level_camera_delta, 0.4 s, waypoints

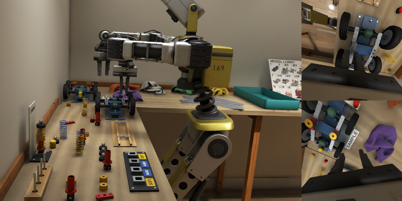R -252 234 1758, 0 100 0, 63 0 77, 44. L -110 274 1476, 0 100 0, -99 0 -15, 13. Base. Camera 384, 1 21 98, 100 -7 0

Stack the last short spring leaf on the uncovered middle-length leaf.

R500500500 L499506499500500500487 B500500500
